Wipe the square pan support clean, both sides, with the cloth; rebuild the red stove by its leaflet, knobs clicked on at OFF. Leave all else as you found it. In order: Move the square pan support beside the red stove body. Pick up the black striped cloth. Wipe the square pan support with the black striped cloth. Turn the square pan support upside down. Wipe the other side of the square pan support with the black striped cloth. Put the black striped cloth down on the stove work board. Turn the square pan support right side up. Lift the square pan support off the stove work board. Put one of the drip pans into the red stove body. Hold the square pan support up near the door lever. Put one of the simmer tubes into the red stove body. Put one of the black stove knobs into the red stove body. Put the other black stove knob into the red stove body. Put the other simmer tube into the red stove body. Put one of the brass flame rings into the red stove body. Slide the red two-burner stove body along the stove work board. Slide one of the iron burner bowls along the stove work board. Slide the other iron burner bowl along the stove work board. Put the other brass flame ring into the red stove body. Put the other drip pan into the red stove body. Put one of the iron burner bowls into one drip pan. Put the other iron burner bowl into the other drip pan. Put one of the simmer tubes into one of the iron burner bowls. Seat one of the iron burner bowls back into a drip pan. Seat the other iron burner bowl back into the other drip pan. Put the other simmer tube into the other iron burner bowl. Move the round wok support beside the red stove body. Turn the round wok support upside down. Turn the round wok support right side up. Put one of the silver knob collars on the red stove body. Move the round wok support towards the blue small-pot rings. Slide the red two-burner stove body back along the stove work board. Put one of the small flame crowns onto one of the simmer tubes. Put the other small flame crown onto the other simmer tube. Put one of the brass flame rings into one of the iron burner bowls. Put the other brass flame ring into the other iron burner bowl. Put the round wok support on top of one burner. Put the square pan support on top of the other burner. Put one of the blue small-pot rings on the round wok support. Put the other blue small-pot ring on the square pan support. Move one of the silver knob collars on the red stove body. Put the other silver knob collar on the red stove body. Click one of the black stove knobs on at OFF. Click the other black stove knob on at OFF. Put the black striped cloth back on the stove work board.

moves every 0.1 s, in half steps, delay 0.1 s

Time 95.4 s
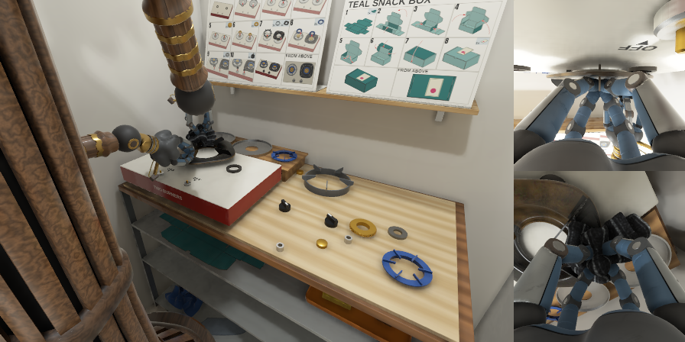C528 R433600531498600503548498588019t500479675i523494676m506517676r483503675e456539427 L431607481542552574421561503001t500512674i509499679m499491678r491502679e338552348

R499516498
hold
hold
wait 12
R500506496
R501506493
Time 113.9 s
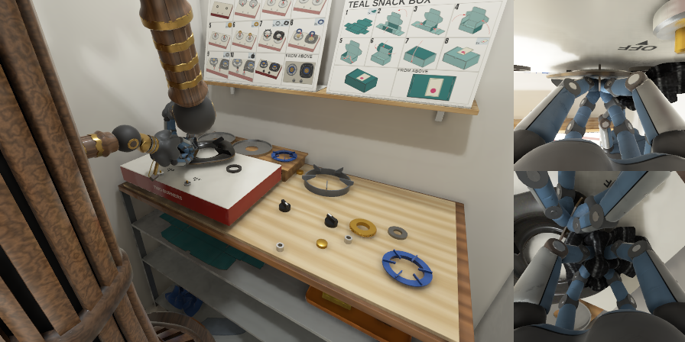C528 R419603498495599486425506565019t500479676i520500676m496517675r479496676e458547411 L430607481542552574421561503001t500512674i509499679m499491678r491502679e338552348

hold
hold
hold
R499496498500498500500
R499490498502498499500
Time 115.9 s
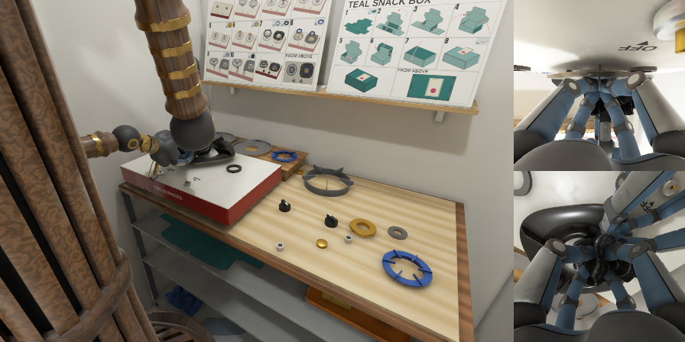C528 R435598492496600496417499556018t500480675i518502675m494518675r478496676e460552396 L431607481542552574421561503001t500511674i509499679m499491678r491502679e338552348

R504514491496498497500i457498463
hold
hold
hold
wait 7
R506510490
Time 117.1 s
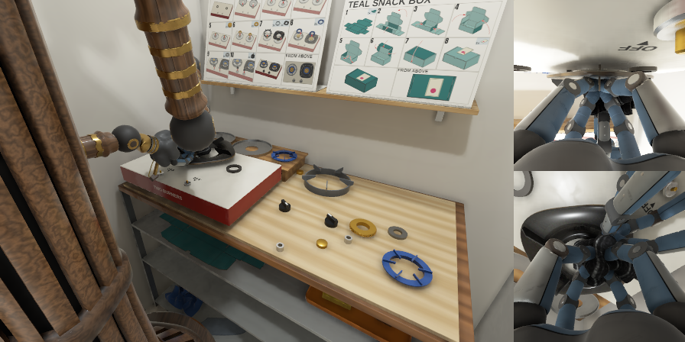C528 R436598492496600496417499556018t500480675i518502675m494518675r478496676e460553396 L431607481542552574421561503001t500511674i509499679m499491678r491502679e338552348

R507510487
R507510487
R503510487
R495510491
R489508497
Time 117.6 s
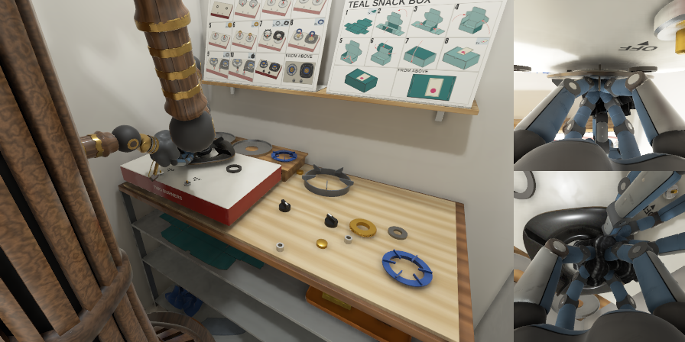C528 R436598491497600496417499556018t500480675i518502675m494518675r478496676e460553395 L431607481542552574421561503001t500511674i509499679m499491678r491502679e338552348

R487508502
R490508503
R497506499
R504504495
R511504490
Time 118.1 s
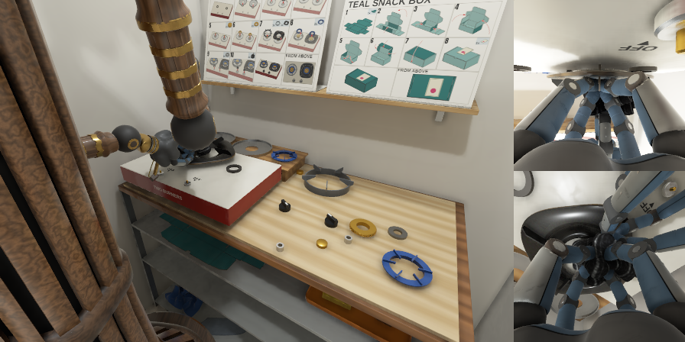C528 R435597492497600495417500556018t500480675i518502675m494518675r478496676e460552397 L431607481542552574421561503001t500512674i509499679m499491678r491502679e338552348

R513506486
R512504489
R505504493
R495506498
R487506502
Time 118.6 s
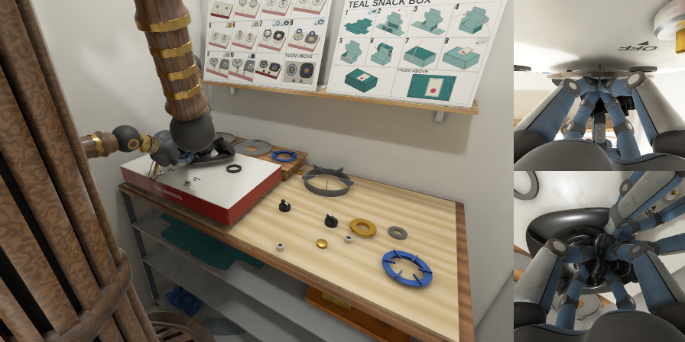C528 R437597491497600496417500556018t500480675i518502675m494518675r478496676e460553396 L431607481542552574421561503001t500512674i509499679m499491678r491502679e338552348

R485506501
R487506500
R495504498
R502504495
R508506489
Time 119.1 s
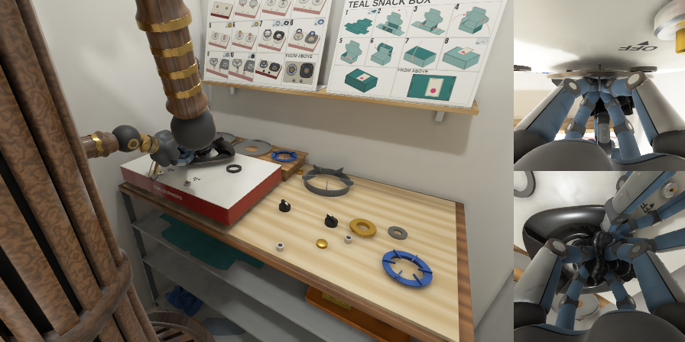C528 R436597492497600495417501556018t500480675i518502675m494518675r478496676e460552397 L431607481542552574421561503001t500512674i509499679m499491678r491502679e338552348

R508506489
hold
R500504496
R496506497
R495506498
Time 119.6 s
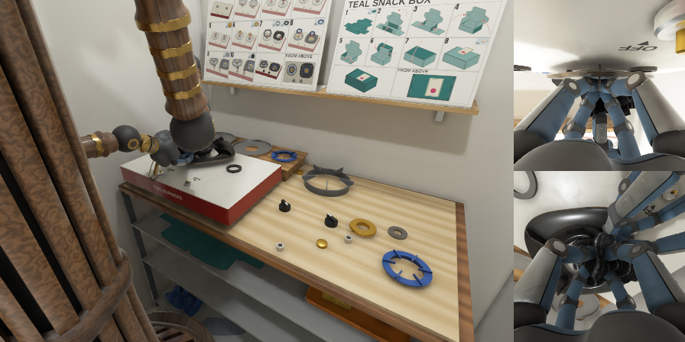C528 R437597491497600496417500556018t500480675i518502675m494518675r478496676e460553396 L431607481542552574421561503001t500512674i509499679m499491678r491502679e338552348

hold
hold
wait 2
R500498500500500500500
R503496501503500501500
R508492503507500501500i457498462
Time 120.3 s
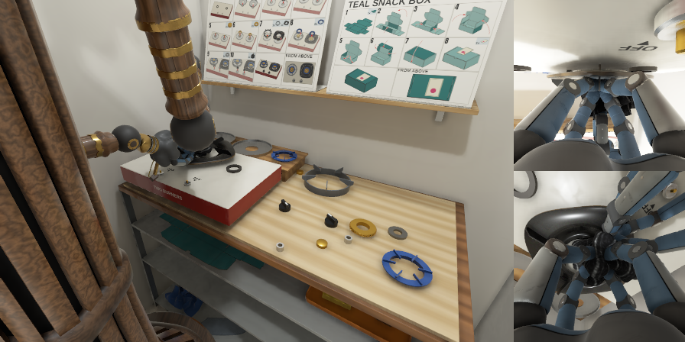C528 R437597492497600496417500556018t500480675i518502675m494518676r478496676e460552396 L431607481542552574421561503001t500512674i509499679m499491678r491502679e338552348

R514484502511498499500
R523478497513498500500
R533478490514498502500r548504460
R545482475514496502500
R553486464514494502500
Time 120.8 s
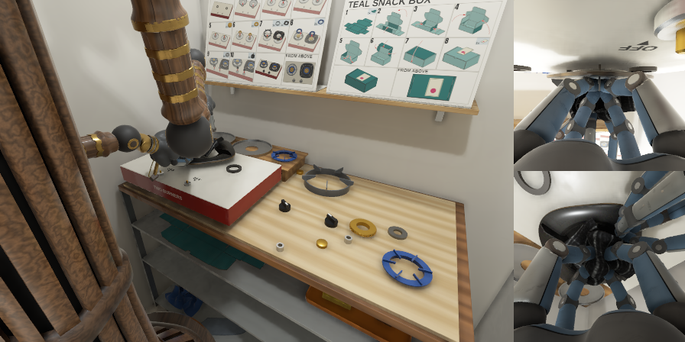C528 R443592491496600507417493555018t500480675i518502675m494518676r478496676e459554390 L431607481542552574421561503001t500512674i509499679m499491678r491502679e338552348

R558490455514494502500
R562492450513496500500
R561492448513496500500
R559494449514494502500i457498463
R553494455512494501500
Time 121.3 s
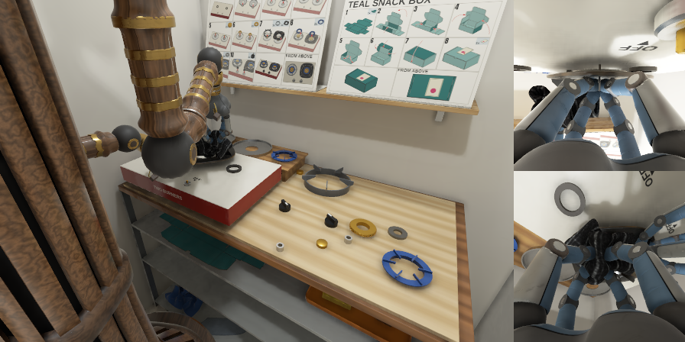C528 R460590479494598520414485549018t500480675i518502675m494518676r478496677e453557370 L431607481542552574421561503001t500512674i509499679m499491678r491502679e338552348

R544496464509496500500m506454459
R530496476
R519498484504498500500
R507498492
hold
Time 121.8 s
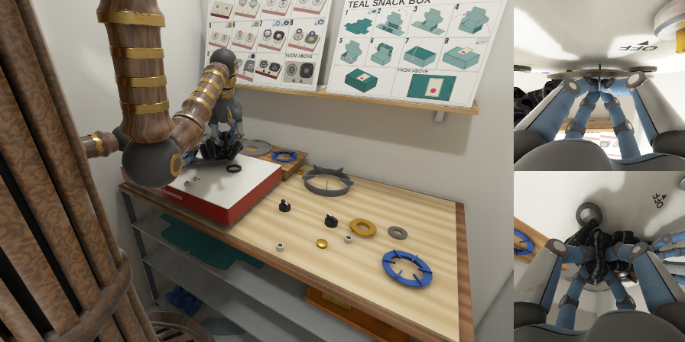C528 R469589472492596526413481546018t500481675i518503675m494518676r478496677e448556360 L431607481542552574421561503001t500512674i509499679m499491678r491502679e338552348

hold
hold
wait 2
R496498497
R496498497503500501500
hold
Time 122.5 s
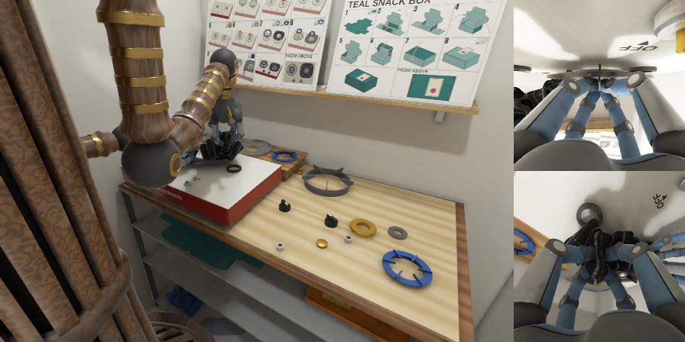C528 R469589472493596526413481546018t500481675i518503675m494518676r478496677e448556360 L431607481542552574421561503001t500512674i509499679m499491678r491502679e338552348

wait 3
R497498499
hold
R495498503500500500500
R488498508
R475500522496502500500
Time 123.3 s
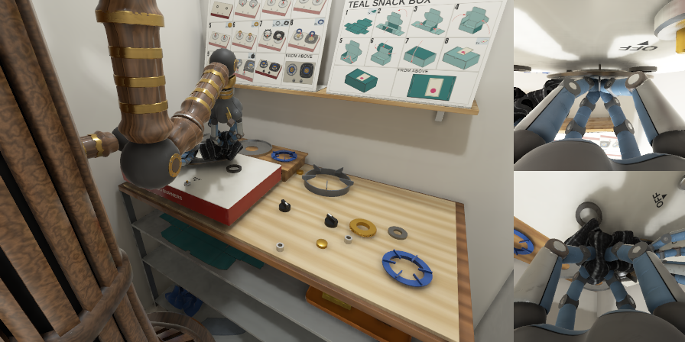C528 R468589472492596526413481546018t500481675i518503675m494518676r478496677e447556360 L431607481542552574421561503001t500512674i509499679m499491678r491502679e338552348

R461502538493504499500
R448502556490508498500
R435502567487508497500
R430504569486508498500
R430504569486508498500
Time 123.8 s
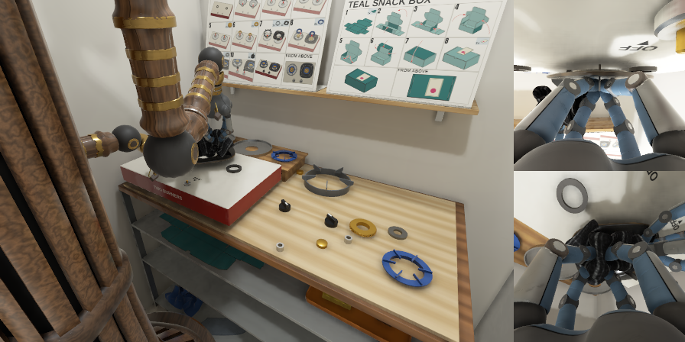C528 R457590484495598518416486552018t500480675i518502675m494518676r478496677e455556374 L431607481542552574421561503001t500512674i509499679m499491678r491502679e338552348

R427502564487510500500
R423504551487510500500
R419506535488508499500
R416506516489508501500
R416508503487510502500
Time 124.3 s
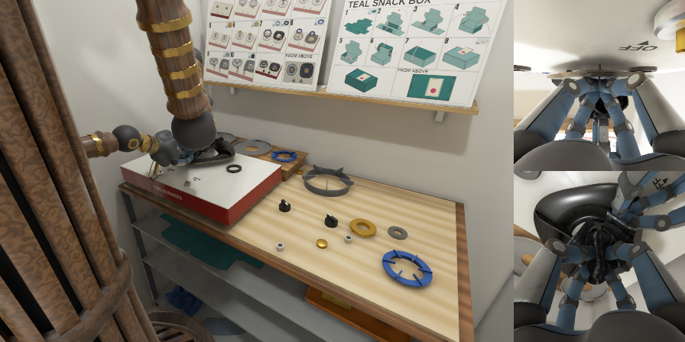C528 R437592499498600505420496560018t500480675i519501675m495518676r478496676e461552399 L431607481542552574421561503001t500512674i509499679m499491678r491502679e338552348

R421512495488508504500i456499462
R434520493490506503500
R452528493490504503500
R470534495491504505500
R487534497494502505500m504455460
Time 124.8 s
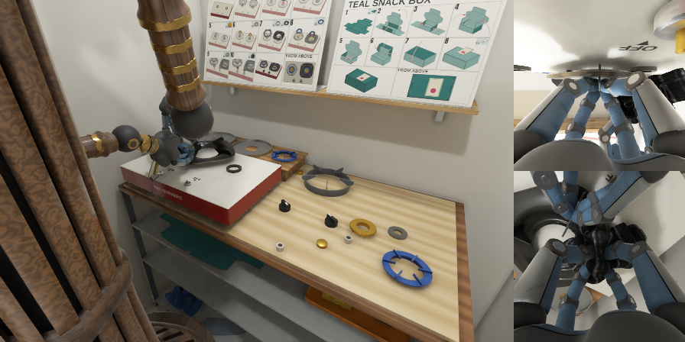C528 R418597499498600495425501566019t500479676i519500676m496518676r478497676e457549408 L431607481542552574421561503001t500512674i509499679m499491678r491502679e338552348

R497530499496500505500
R499522498
R499514498498500501500
hold
hold
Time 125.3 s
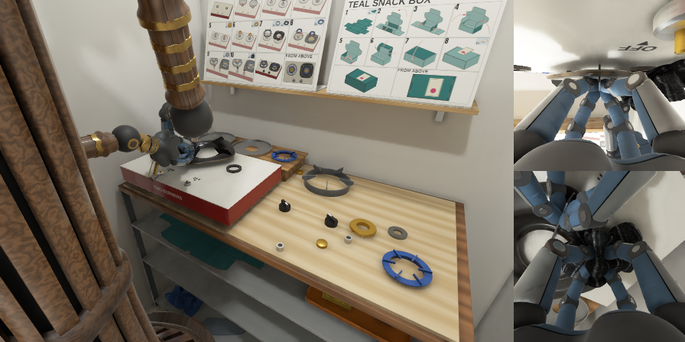C528 R416603499495600492425502566018t500479676i519500676m496517676r479497676e457548409 L430607481542552574421561503001t500512674i509499679m499491678r491502679e338552348

hold
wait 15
R503508496
R505508497
R513510498
R522512500
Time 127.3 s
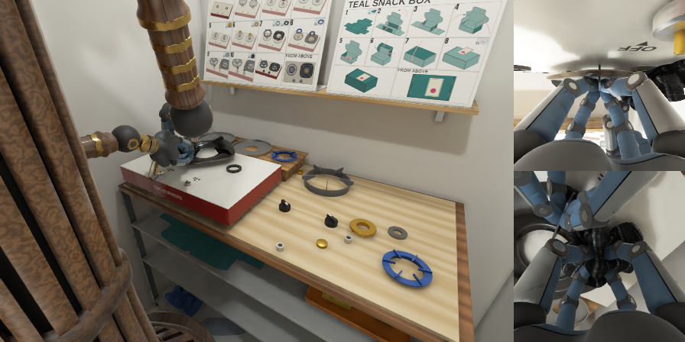C528 R417603499495600492425501566018t500480676i519500676m496517676r479497676e457548408 L430607481543552574421561503001t500512674i509499679m499491678r491502679e338552348

R530512501
R535512502
R532512502
R522512500
R509510500
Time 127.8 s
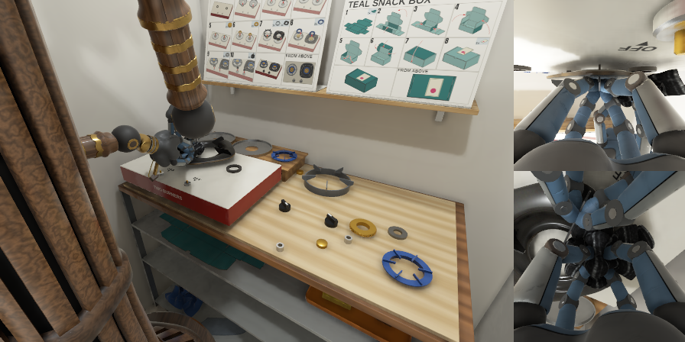C528 R423604500494600492425501566018t500480676i519501676m496518676r479497676e459549408 L430607481543552574421561503001t500512674i509499679m499491678r491502679e338552348

R493508499
R481506498
R470504498
R467504497
R473506496
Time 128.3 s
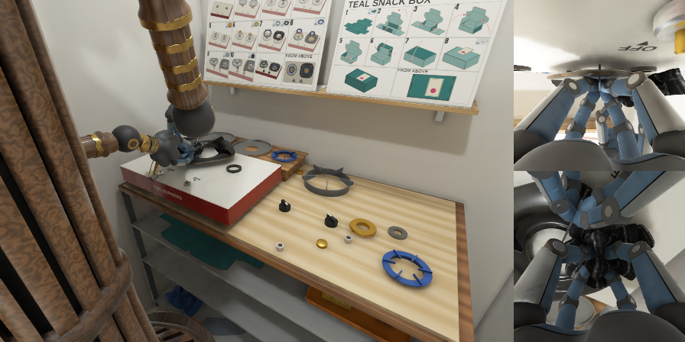C528 R421604500495600492425501566018t500479676i519500676m496517676r479496676e458548409 L430607481542552574421561503001t500512674i509499679m499491678r491502679e338552348

R487508496498500501500
R501510497i456500461
R515512499
R527512500
R534512501
